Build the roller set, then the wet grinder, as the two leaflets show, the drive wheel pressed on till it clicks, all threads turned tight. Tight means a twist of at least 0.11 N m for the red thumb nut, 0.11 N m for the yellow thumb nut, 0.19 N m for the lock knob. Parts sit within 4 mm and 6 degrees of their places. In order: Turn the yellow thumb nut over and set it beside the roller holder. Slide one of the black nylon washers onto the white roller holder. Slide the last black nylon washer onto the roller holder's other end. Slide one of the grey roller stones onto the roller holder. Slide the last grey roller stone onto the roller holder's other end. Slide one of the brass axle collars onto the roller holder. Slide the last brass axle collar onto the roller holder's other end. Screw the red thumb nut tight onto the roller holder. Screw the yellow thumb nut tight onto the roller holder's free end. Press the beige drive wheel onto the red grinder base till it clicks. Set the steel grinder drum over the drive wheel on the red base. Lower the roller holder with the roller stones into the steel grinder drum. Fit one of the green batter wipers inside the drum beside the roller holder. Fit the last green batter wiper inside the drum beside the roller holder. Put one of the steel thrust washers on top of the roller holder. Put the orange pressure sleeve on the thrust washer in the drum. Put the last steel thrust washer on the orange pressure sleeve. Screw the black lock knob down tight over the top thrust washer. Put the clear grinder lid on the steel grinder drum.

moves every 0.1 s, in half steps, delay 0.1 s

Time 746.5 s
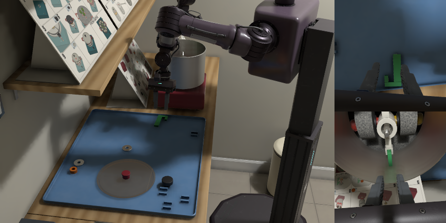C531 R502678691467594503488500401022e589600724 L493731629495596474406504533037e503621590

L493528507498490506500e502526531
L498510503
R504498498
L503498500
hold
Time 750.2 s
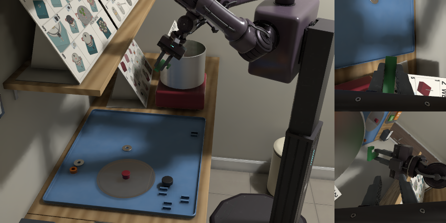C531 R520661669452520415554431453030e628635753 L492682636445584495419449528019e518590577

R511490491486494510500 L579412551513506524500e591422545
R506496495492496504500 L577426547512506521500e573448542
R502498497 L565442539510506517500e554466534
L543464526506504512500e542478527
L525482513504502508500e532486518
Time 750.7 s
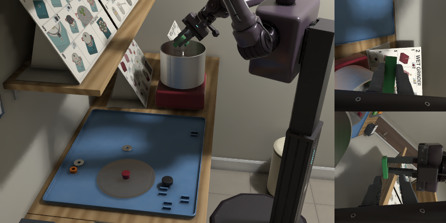C531 R523659668455508411561430463030e629640753 L511662649429570507433430527019e539571587

L511492505e516494509
Le503498502
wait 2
L502500497
hold
R501498496
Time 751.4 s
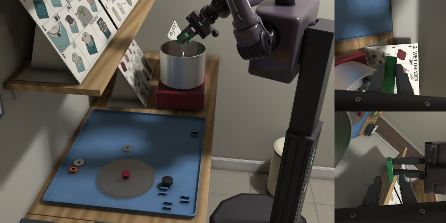C531 R522659668455508411561430463030e629640753 L513660651428569508435429526019e544569589

R499498492
hold
hold
hold
R499500494
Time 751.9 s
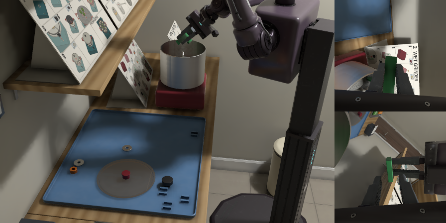C531 R522659667455508411561430463030e629640753 L513661651428569508435429526019e544569589

R497500490
R493500483502502501500
R490500476
R491500474
R490500476
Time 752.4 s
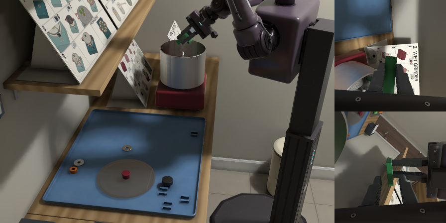C531 R520659664454509412561431462030e626641753 L513661651428569508435429526019e544569589

R491502479
R493502483
R496500485
R497500490
hold
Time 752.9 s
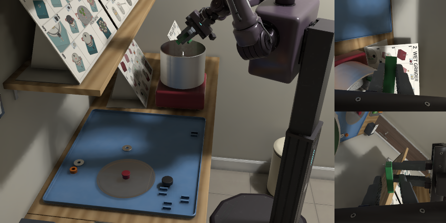C531 R518660659454509412561431462030e622642752 L513661651428569508435429526019e544569589

R502498497
R502498497500500500470
hold
hold
hold
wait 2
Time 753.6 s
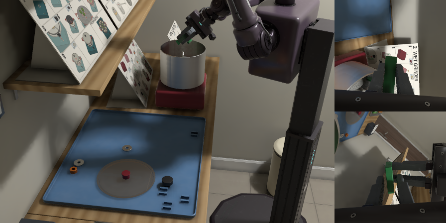C531 R518660659454509412561430462015e621642752 L513661651428569508435429526019e544569589

hold
hold
hold
hold
L502498497500500500518
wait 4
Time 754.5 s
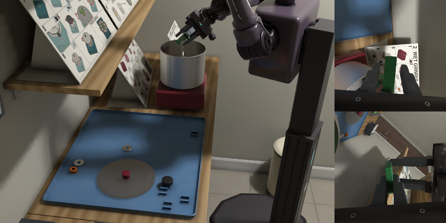C531 R518660659454509412561430462009e621642752 L513661650428569508435429526036e544569589

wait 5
L499500494
hold
hold
hold
L510490497
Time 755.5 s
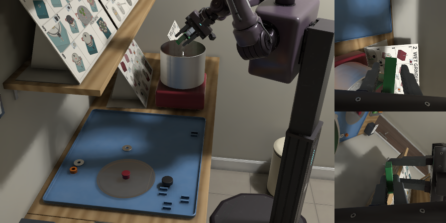C531 R518660659454509412561430462009e621642752 L512661650428569508435429526037e544569589

L520482497
L532470493
L540462492
R504498501 L527474493
R507498505
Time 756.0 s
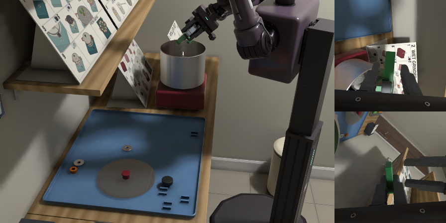C531 R518660659454509412561430462009e621642752 L518655650428569508435429526037e547567586

R504500505 L500500500
hold
hold
hold
L503498495
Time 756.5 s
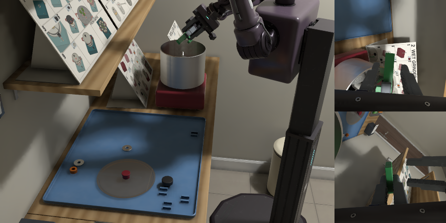C531 R518660660454509412561430462009e622642752 L519654650428569508435429526037e548567586

hold
hold
L502500497
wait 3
R501498498507500505500
R502498501513498509500
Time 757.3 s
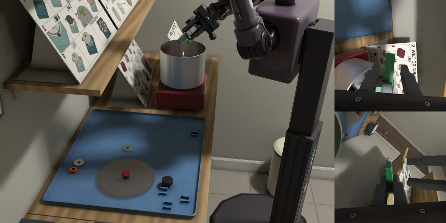C531 R518660660454509412561430462009e622642752 L520654649428569508435429526037e548567586

R504500505524496515500
R506500509535494523500e500458503
R507502510546490528500
R508502513551486532500
R508502513553482533500
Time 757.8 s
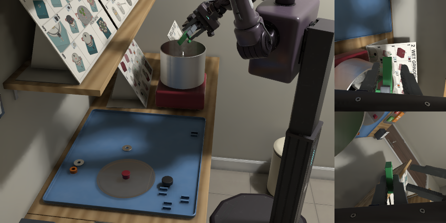C531 R519660663456524414574455449009e623633752 L520654649428569508435429526037e548567586

R507500515554480531500 L501498496
R507500515552476530500e486442488
R510502514551472529500e487436484
R510502514552470527500e484440481
R508500516550466526500e482446480
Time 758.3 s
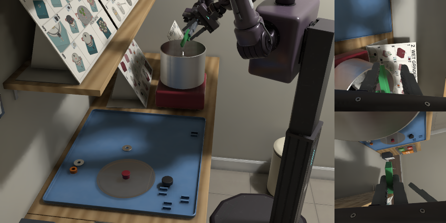C531 R521661668461552424590505458009e621618750 L520654649428569508435429526037e548567585

R507500517549464525500e481442474
R508500516547462521500e482438470
R510498517546460518500
R510498517546456518500
R510500517543454516500
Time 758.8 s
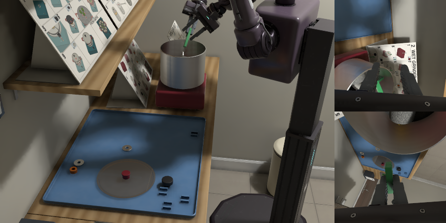C531 R523661673471575441593537501009e617602742 L520654649428569508435429526037e548567585

R510498517542452513500
R509498519542450510500
R510498520540448509500
R512498518538448505500e482444436
R512496518536446501500e481446427
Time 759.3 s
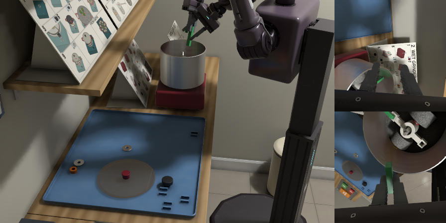C531 R525661679483592464574536557009e612586729 L519654649428569508435429526037e548567585

R510494520534446500500e478454428
R510496520532444496500e474468437
R512502518529446494500e470482449
R513510516525452493500e471490458
R515520513519462494500e477498474
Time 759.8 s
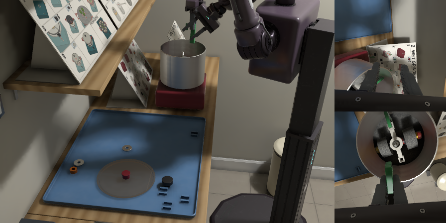C531 R528661684495599487537514592009e607576712 L520654649428569508435429526037e548567585

R519528508513474495500e479506492
R519532501507486497500e484510506
R516532499
R513524499500500500500
R508514499
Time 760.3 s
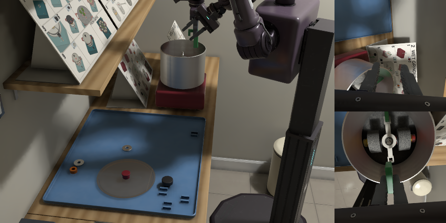C531 R531668687502600500512500599009e603576710 L519654649428569508435429526037e548567585

R504504498
hold
hold
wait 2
R503500502
hold
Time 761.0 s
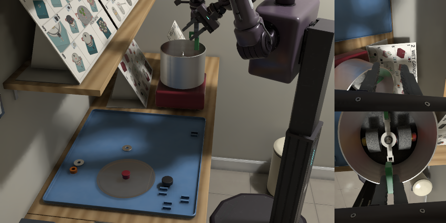C531 R532671687502600500512500599009e603577711 L519654649428569508435429526037e548567585

R503498500
hold
hold
R507502497
R510508497
R517518497500498503500
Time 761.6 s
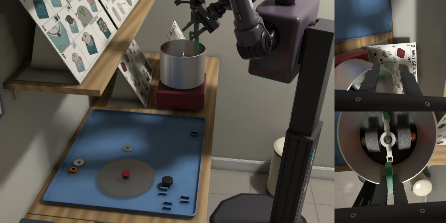C531 R533671687502600500512500599009e603577711 L519654649428569508435429526037e548567585

R522526496501498506500
R520536497
R514546498500500503500
R508556499
R503562500 L501500498
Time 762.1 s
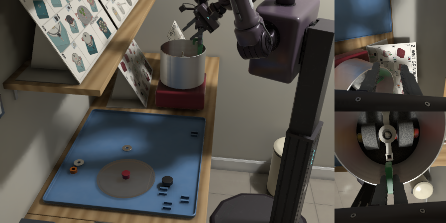C531 R537678687499600501512500599009e603580716 L520654649428569508435429526037e548567585

R501558498
R501548498
R502532497e483512500
R504518498e490506497
R503508500
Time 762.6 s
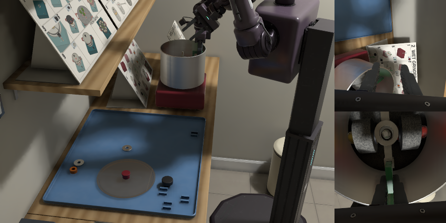C531 R537694687499600501511500599009e597586718 L519654649428569508435429526037e548567585

hold
hold
hold
hold
R504500498499500502500
hold
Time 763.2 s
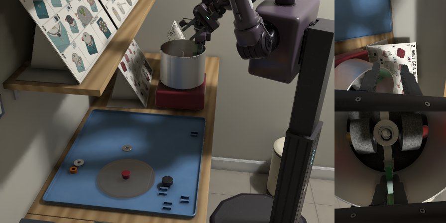C531 R537695687498600501511500599009e596586718 L519654649428569508435429526037e548567585

R504500498
R503502500
R503504500
R504504498
R506504499
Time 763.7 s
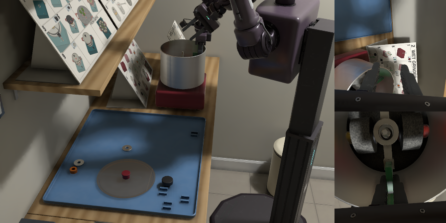C531 R537696687498600500511500599009e596586718 L520654649428569508435429526037e548567585

R506504499
R504504498
hold
R503500500500498500500
R503502500
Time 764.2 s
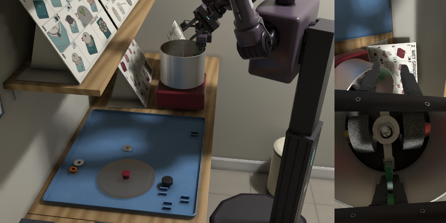C531 R538697686498600500511500599009e596587719 L520654649428569508435429526037e548567585

R501504498
R501504498
R501504498
R501506498
R500510500
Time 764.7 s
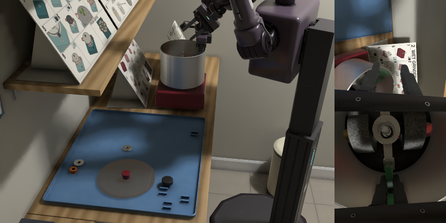C531 R538699686498600500511500599009e595587719 L520654649428569508435429526037e548567585

R500512500
R500510500
R498508499
hold
hold
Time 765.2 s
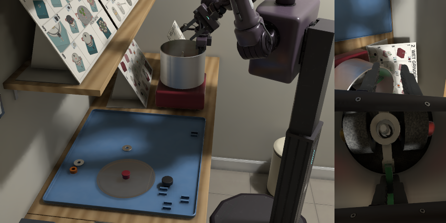C531 R538701687498600500511500599009e594589719 L520654649428569508435429526037e548567586

R498500499
hold
hold
hold
R500498497499500502513
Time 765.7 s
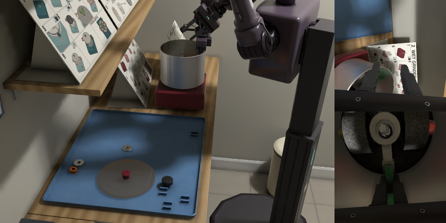C531 R538702687498600500511500599009e594589719 L520654649428569508435429526037e548567586

hold
hold
hold
hold
hold
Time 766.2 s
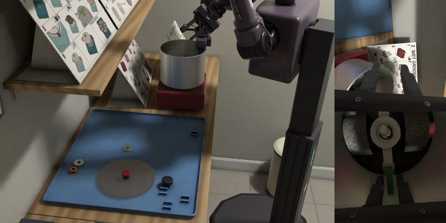C531 R538702687498600499511501599022e594589719 L519654649428569508435429526037e548567586

hold
hold
R501498498
R500490500
R498480499
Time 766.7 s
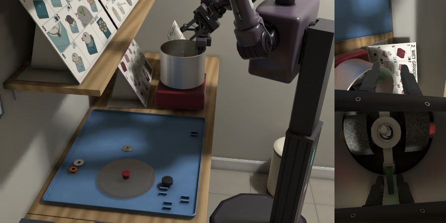C531 R538702686498600499511501599022e594589719 L520654649428569508435429526037e548567585

R496462499
R493446500
R490432500e522472483
R487424501e522468479
R489428502
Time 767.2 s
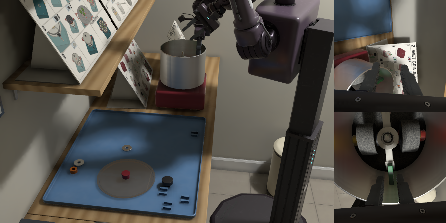C531 R535688687498600499511501599022e599584717 L520654649428569508435429526037e548567585

R492440501
R496458499
R497474500
R500488500
R501496498
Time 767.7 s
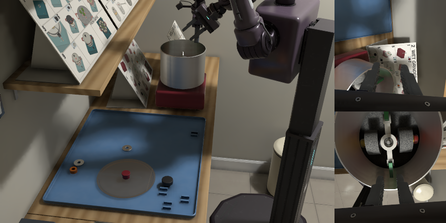C531 R533676687498600499511501599022e603579714 L519654649428569508435429526037e548567586

hold
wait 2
B500500503
B500500510
B500500517
B500500524
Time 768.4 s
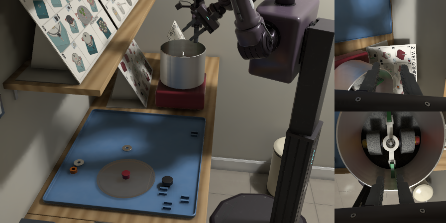C531 R532676686498600499509501600022e602579714 L519654647428569506435429525037e548567585

B500500531
B499501538
B499501544
B500501549
B500500555
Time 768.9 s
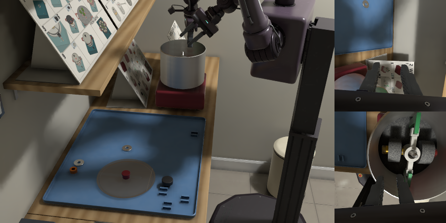C531 R525676674498600499497501600022e590579710 L517654634427569498432429517037e554567575

B499501560
B499501565
B499501569
B499500572
B499501575
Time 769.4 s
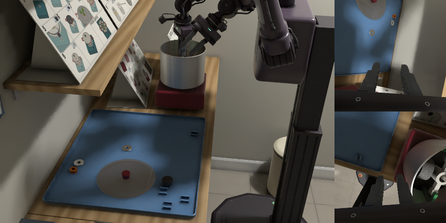C531 R514676646498600499470501595022e570579700 L517654606431569478430429498037e567567560

B500501578
B500501580
B499501581
B499501582
B499501583
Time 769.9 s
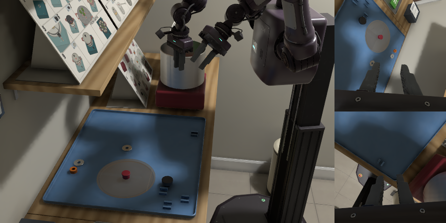C531 R512676612499600498443501582022e549579681 L527654574440569458434429477037e587567546

B499501582
B499501580
B499501579
B499501577
B499501574
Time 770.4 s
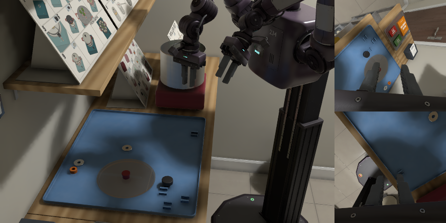C531 R519676581499600498422501563022e534579655 L544654549454569443443429460037e613567539

B500500570
B500500567
B499501562
B499501557
B500501552
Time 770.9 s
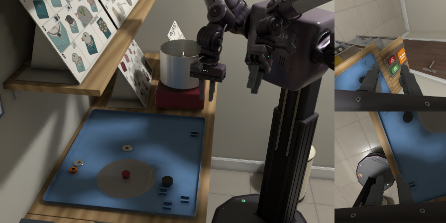C531 R535676553500600498407501538022e528579630 L568654530473569433457429445037e635567539

B500501546
B499500540
B499500534
B500500527
B500500520
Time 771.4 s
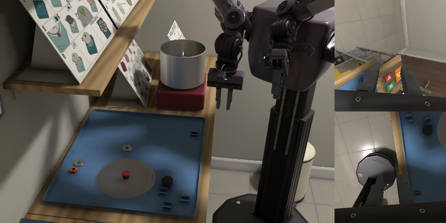C531 R547676540500600498403501522022e528579614 L583654522484569429466429439037e649567542

B500500513
B500500506
hold
hold
hold
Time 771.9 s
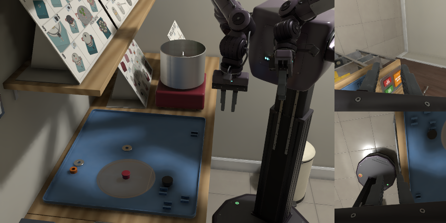C531 R550676537500600498402501519022e529579610 L586654521486569429468429438037e652567544

hold
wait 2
R502504501 L502504501
R500514503e501516496 L502514501e497516498
R500528503e501532498 L500528503e501532498
R500538503e500542497 L502540504e498542499
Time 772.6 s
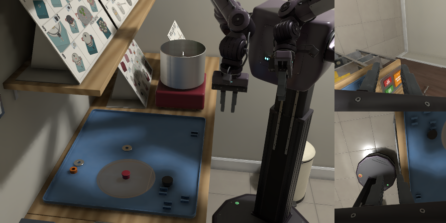C531 R549677538500600498402501519022e529580610 L586655521486569429468429438037e652568544

R502546501e497546493 L500548503e492544497
R503550502e499546492 L502550501e491544496
R503546502e499544494 L502544501e495542497
R502540501e500542497 L503538502e500542497
R500536503e501542498 L502536504e500542497
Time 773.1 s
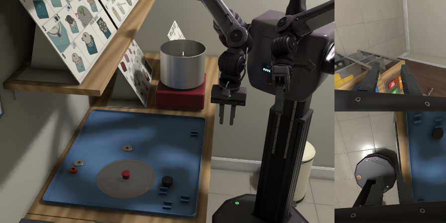C531 R549689538500600498402501519022e528592609 L586667521486569429468429438037e651580543

R500536503e501542498 L502536504e500542497
R502540501e501542496 L502540501e497542498
R502540501e501542496 L502540501e498540499
R500538503e500540497 L502538501e498540499
R500536503e500540497 L500536503e498540499
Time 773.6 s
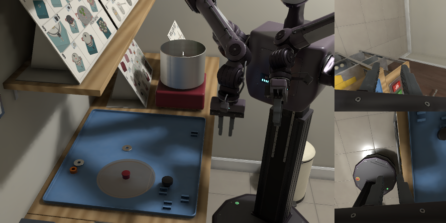C531 R549701537500600498402501519022e528603609 L586680521486569429468429438037e651591543

R503536502e501540498 L502536504e500540497
R503532502e503538500 L502532504e503540500
R502522501e503532502 L502522501e507536500
Re503518500 L502510501e506520499
R502500501
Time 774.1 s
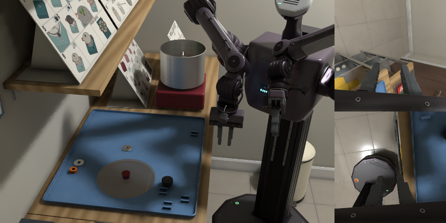C531 R550711538500600498402501519022e529614610 L586689521486569429468429438037e652601544

hold
R500502503
hold
hold
R492502504499502502500
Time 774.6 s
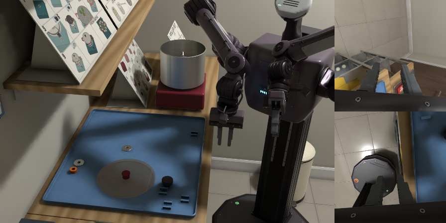C531 R550711538500600498402501519022e529614610 L586689521486569429468429438037e652602544

R478504507499504502500
R453510511498508503500
R430516516497514505500e470516515
R410522519497518505500e444538519
R396526522495520507534e428556522
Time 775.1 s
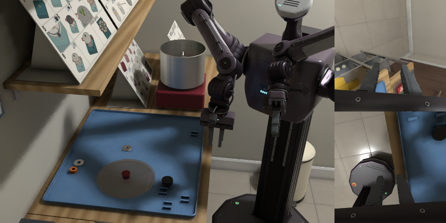C531 R539713539498600496403499526022e524616613 L587689521486569429468429438037e652602544

R391526523494520508500e430560526
R391524523494520508500e446550528
R392526524494522508500e460540528
R392524524494522508500e463542528
R393524522494520508500
